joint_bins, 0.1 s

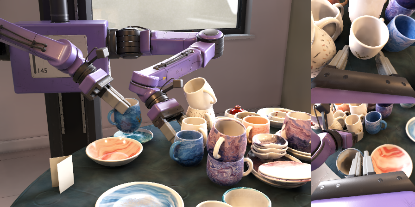R joints 118 4 66 97 90 22 21, 448 223 120, 22 74 -64, 96 -29 0, 8. L joints 109 82 54 137 -4 107 75, 458 395 23, 55 54 -64, 72 -69 4, 70. Torso joints 547. Camera 1350 237 414, -95 8 -30, 8 100 0

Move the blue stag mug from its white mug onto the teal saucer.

128 124 126 127 124 125 133 0 128 128 128 128 128 128 128 187 129
